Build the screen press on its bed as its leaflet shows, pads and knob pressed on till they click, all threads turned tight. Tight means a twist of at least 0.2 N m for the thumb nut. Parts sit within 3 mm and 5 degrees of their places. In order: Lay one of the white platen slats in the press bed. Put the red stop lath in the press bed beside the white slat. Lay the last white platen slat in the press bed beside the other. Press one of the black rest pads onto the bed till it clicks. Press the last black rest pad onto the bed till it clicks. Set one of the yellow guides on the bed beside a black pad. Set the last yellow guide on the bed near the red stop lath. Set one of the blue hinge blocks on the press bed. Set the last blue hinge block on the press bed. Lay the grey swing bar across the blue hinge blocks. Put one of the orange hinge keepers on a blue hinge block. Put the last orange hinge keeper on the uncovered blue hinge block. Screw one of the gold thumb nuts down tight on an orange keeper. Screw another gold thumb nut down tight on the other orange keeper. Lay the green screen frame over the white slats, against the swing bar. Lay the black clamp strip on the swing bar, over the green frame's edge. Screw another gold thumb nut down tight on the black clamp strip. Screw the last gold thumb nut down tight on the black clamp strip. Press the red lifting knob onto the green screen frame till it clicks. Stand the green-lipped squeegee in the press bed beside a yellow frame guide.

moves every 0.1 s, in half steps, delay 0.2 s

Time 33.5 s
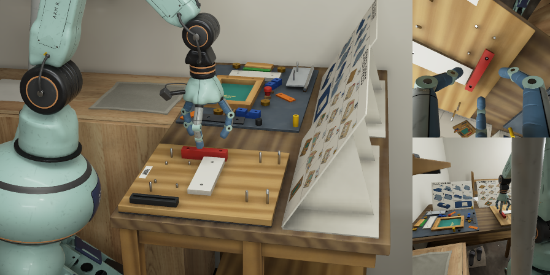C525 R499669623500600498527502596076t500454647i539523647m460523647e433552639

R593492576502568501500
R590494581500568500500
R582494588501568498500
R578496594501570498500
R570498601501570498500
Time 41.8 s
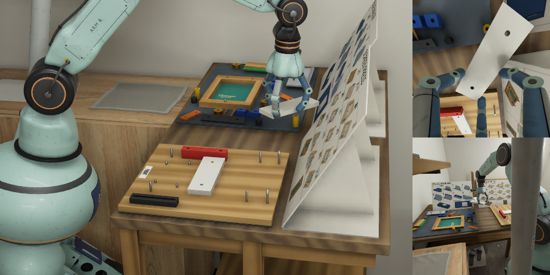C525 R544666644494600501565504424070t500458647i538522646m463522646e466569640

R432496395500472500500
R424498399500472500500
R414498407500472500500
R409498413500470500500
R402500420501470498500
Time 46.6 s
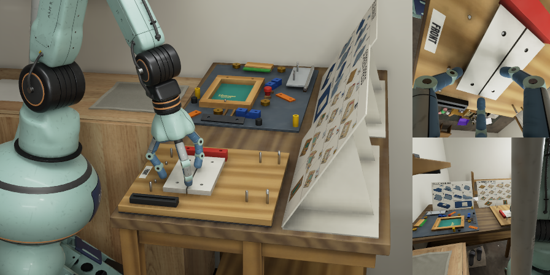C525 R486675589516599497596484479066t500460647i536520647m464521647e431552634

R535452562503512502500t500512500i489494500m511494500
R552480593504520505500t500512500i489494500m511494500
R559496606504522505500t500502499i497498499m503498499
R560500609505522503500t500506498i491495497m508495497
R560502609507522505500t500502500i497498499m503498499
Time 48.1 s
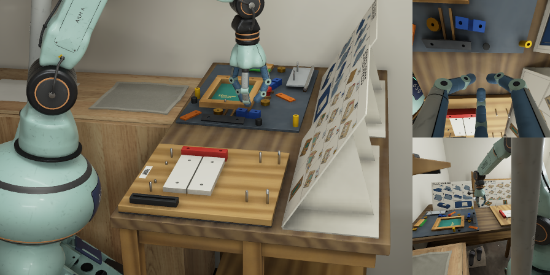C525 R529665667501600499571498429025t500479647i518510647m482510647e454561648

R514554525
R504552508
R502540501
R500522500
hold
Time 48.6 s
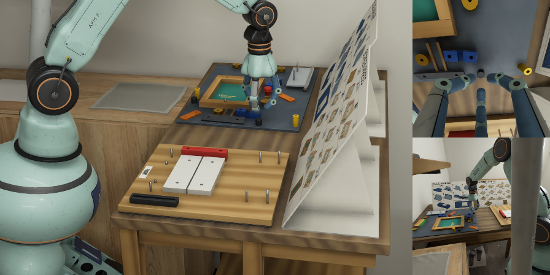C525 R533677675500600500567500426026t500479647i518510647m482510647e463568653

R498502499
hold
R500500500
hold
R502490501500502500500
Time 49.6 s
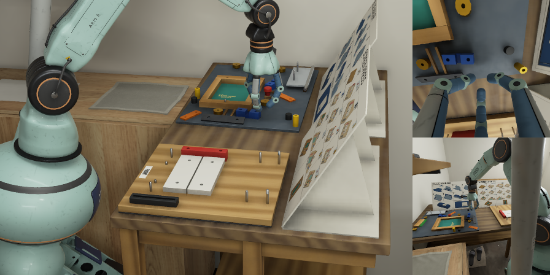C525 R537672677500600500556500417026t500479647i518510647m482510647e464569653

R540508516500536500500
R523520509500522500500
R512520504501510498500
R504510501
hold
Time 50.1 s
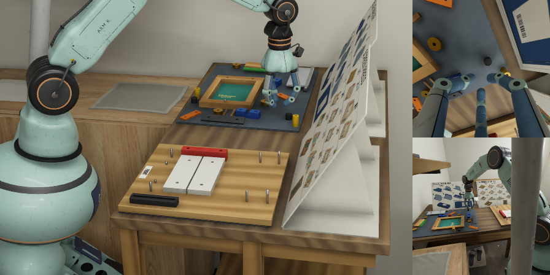C525 R547674680499600500531500405026t500479647i518510647m482510647e471576656

hold
hold
R508500503500508500500
R515500506500518500500
R523500509500528500500
R526500511500532500500
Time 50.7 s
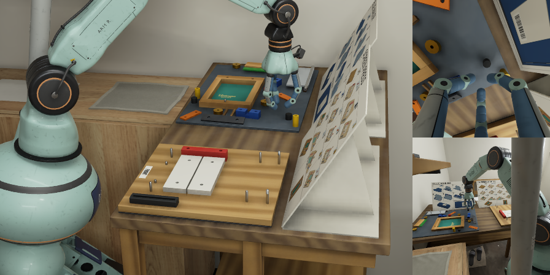C525 R548675681500600500526500404026t500479647i518510647m482510647e472577656

R522500511500526500500
R517502507498520499500
R509500504
R504500501500504500500
hold
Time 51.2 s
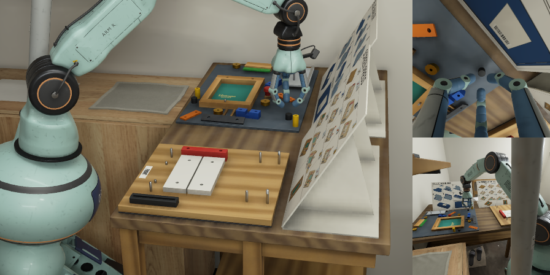C525 R553675683500600500503500400026t500479647i518510647m482510647e476582658

hold
R500508500
R500518500
R500524500
R500528500
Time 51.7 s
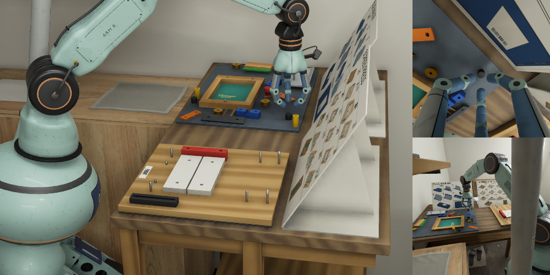C525 R554676683500600500503500400026t500479647i518510647m482510647e477583658

R500528500
R500526500
R500514500
R500504500
hold
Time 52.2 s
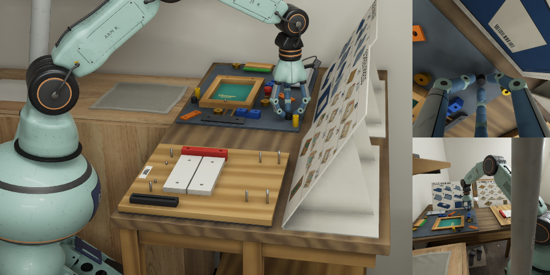C525 R554683683500600500503500400026t500479647i518510647m482510647e478585658

hold
Rt500505500i495497500m504498500
hold
Rt500506500i495497500m505498500
Rt500505500i495497500m505497500
Rt500505500i495497500m504497500
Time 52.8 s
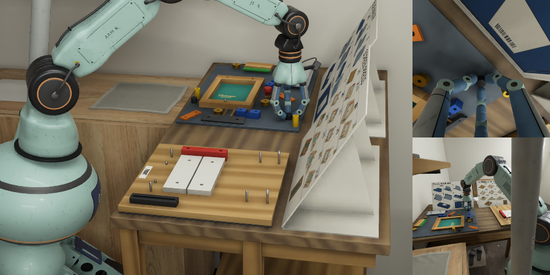C525 R554683683500600500503500400017t500484647i514508647m485509647e478585658

Rt500503498i496498498m503498498
Rt500507496i490495494m509495495
Rt500512493i485491489m515491490
Rt500513493i483490489m517490490
Ri484491490
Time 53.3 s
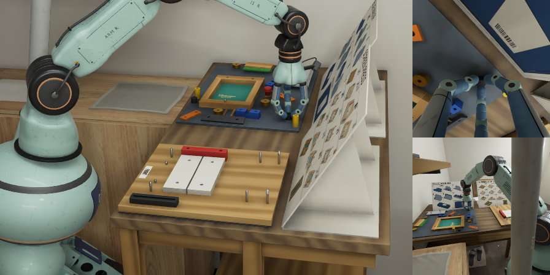C525 R554683683500600500503500400012t500486646i511507646m487508647e478585658

Ri485491491
hold
Rm516491490
R500494500
R500484500
R500472500
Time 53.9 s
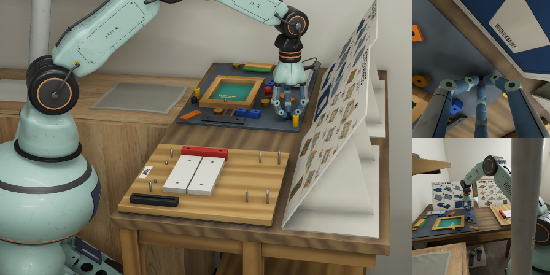C525 R554683683500600500503500400012t500487646i511506646m487507646e478585658

R500460500
R493446495502494501500
R484430484502482501500
R466436461500462500500
R442466437500436500500
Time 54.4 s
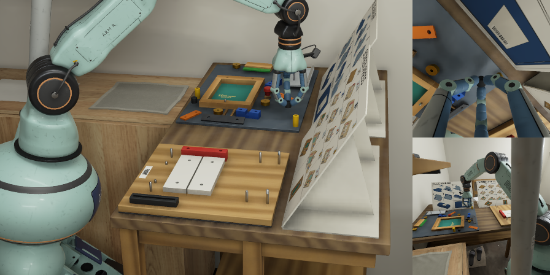C525 R552670682500600500509500400012t500487646i511506646m487507646e474579656

R426490418499418502500
R422498413499414502500
R422500413499412502500
R424500414499412502500
R424500414499412502500
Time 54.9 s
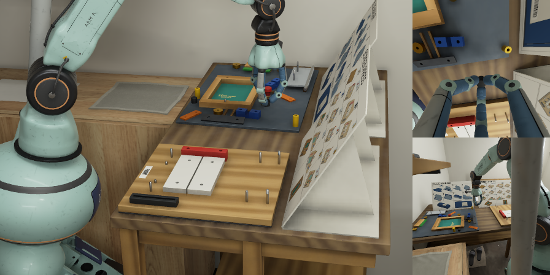C525 R535665663500600500567500426012t500487646i511506646m487507646e460566648

R422500413499412502500
R421500412499410502500
R421500414499412502500
R424500414499412502500
R424500414499412502500
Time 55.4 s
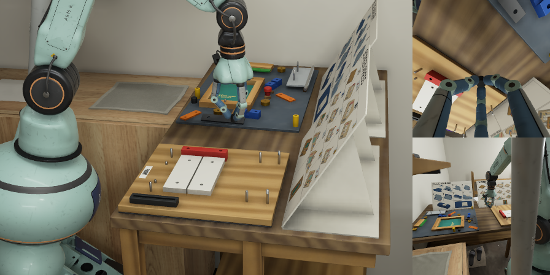C525 R514665639501600501600499501011t500487646i511506646m487507646e442555641

R424500414499412502500
R424500414497412500500
R423500411497410500500
R422500413499412502500
R422500413498412503500
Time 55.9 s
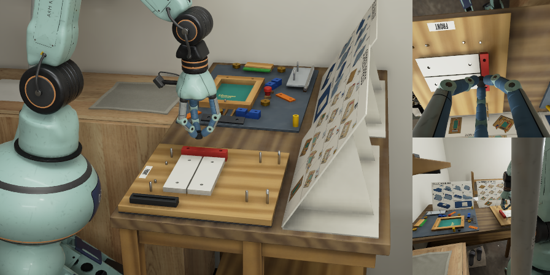C525 R492665616501600501567499575011t500487646i511506646m487507646e427551639

R425502412496414502500
R434514424497424500500
R452536444499444502500
R473548466499466502500
R492544484
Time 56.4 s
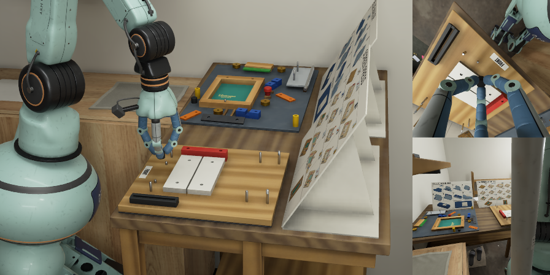C525 R471669593501600501493499600011t500487646i511506646m487507646e425550640

R498530496
R500512500497500500500
hold
hold
hold
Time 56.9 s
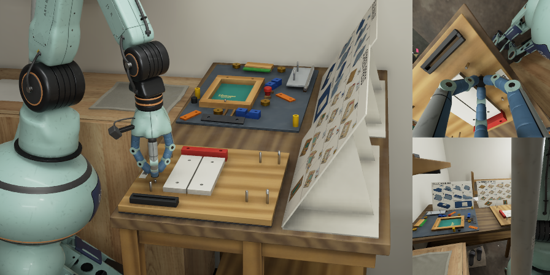C525 R470676591500600500486500599011t500487646i511506646m487507646e429551636

R501506498i484492491
R501512498501500498500
R500514500
R500512500
R500512500
R500512500
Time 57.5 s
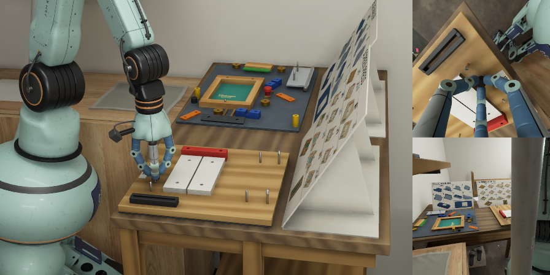C525 R470678591501600500486500599012t500487646i511507646m487507646e430551635

hold
hold
R500510500t500516492i480489487m520488487
R502516501t500526483i468482473m532481473
R502520501t500534475i461478460m539477460
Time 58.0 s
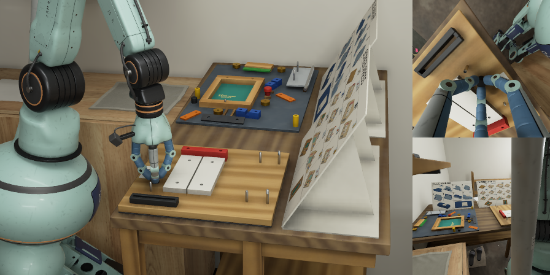C525 R470680591501600500486500599011t500487646i511507646m487507646e432552633

R500526500t500534474i460478459
R500530500502500501500m539477461
R502534501i461478460
Rm539477462
hold
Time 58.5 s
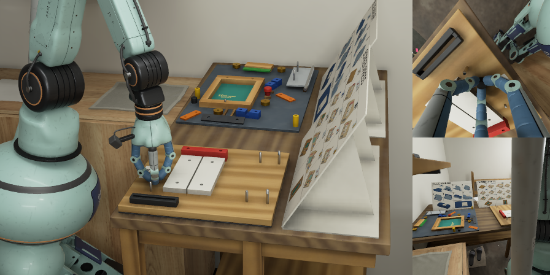C525 R470681591501600500486500599010t500488645i511506645m488508645e432552632

hold
R500522503
R500514503
R500506503
R500500503
R502500501
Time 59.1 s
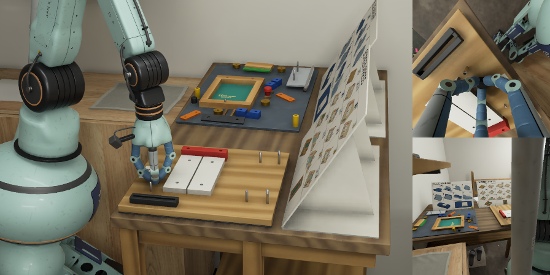C525 R470681591501600501486500599010t500488645i511506645m488508645e432552633

R502500501
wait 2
Rt500529480i464480468m535479468
Rt500524485i470483476m530482476
R502498501t500518490i476486483m523486484
R502496501t500513494i482490490m516490491
R502496501t500508497i488494495m510494495
Rt500506498i491496496m508495497
Rt500505497i492497496m506496497
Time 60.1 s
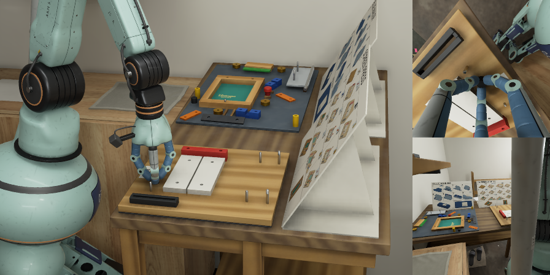C525 R470680591501600501486499599012t500487646i512506646m488508646e432552633

Rt500505498i494497497m505497498
Rt500503499i496498498m503498499
Rt500501499i498499499m501499499
Rt500499500i501500500m499500500
Rt500497500i502501500m497502500
Rt500495500i504503500m496503500
Rt500495500i504504500m496502500
Rt500497500i503503500m498501500
Ri501501500
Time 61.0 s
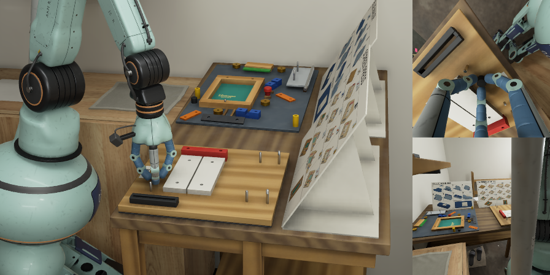C525 R470680591501600501486499599021t500481647i516508647m484510647e432552633

hold
hold
R500482500t500503499i496498499m503498499
R499462502500502500500t500507497i491495496m508495496
R500444514500506500500t500503499i496498498m503498499
R504436532500514500500t500506498i492496496m507495497
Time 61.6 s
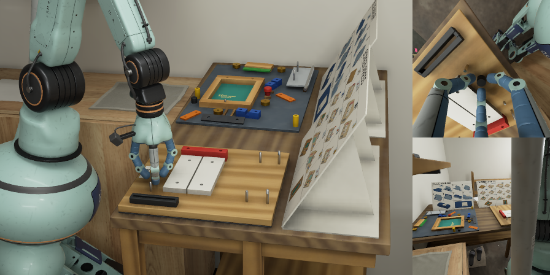C525 R470677591501600501486499599022t500481646i516509647m484510646e429551636

R510454566500530500500t500498502i504502502m497502502
R514482598502544501500
R518496613502550501500
R517500618502552501500
R514502618503554500500t500499500
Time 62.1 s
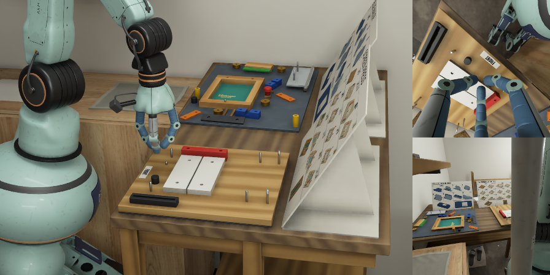C525 R473666608500600500513500599017t500483647i514508646m486508646e414549645

R514502618503554500500
R517500620503554500500
R519500619503554500500
R517502618503554500500
R516502619503554500500
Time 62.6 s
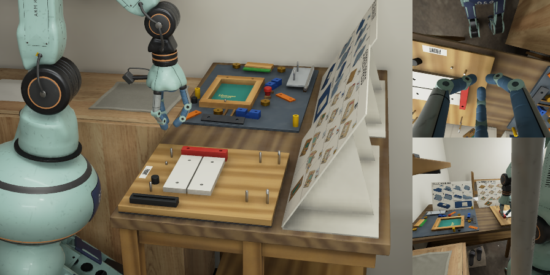C525 R477666640500600499559500581020t500482647i516509646m485509646e410548640

R517502620503554500500
R517502620504554501500
R516502622504554501500
R516502619503554500500
R516502619503552500500
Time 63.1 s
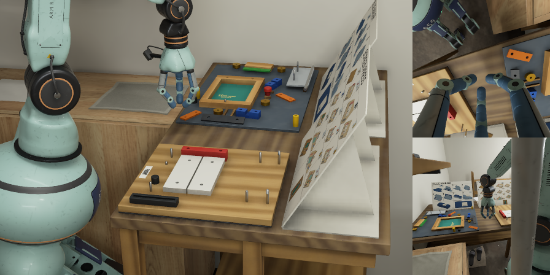C525 R482666672500600499591500541020t500482647i516509646m485509646e423550641

R517502620503554500500
R517502620503554500500
R516506615503550500500
R512522597503542500500
R509536573503532500500
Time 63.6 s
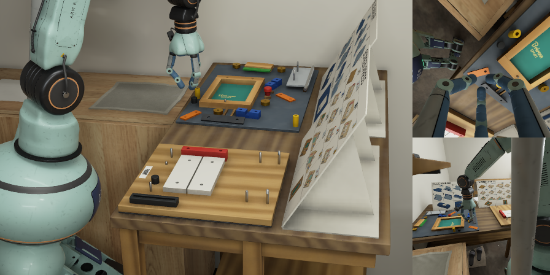C525 R486666701500600499600500497020t500482647i516509646m485509646e435553651

R507540539503518500500
R502538514502508501500
R500522503
hold
hold
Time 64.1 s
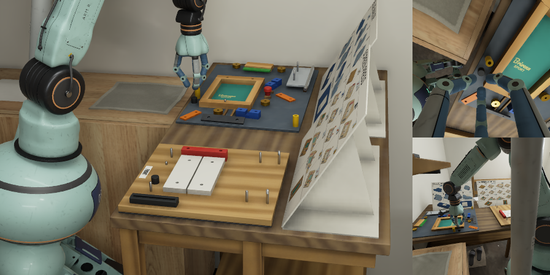C525 R488675717500600499596500472020t500482647i516509646m485509646e444560663

hold
R500510500
R498518499
R498524499
R500528500
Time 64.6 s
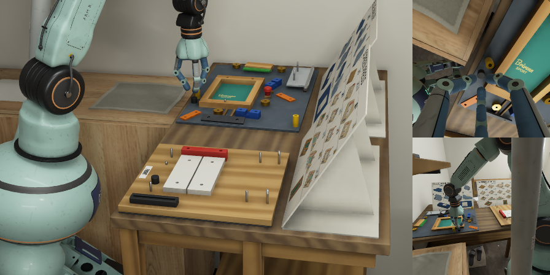C525 R488676717500600500596500472020t500482647i516509646m485509646e445560664

R500530500
R500524500
R500514500
hold
hold
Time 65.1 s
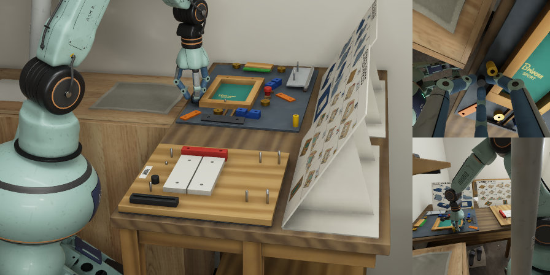C525 R488683717500600500596500472020t500482647i516509646m485509646e447562667

hold
Rt500505500i496498500m503498500
hold
Rt500505500i496498500m504498500
Rt500501499i499499499m501499499
Rt500506497i493496496m507496496
Rt500511494i487492492m513492492
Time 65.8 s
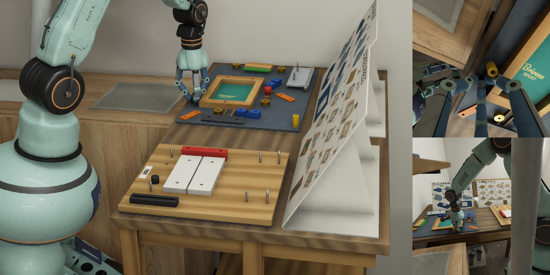C525 R488683717500600500596500472015t500485647i514508647m487508647e447562667

Rt500513493i484491490m516491490
hold
Rm514491492
hold
hold
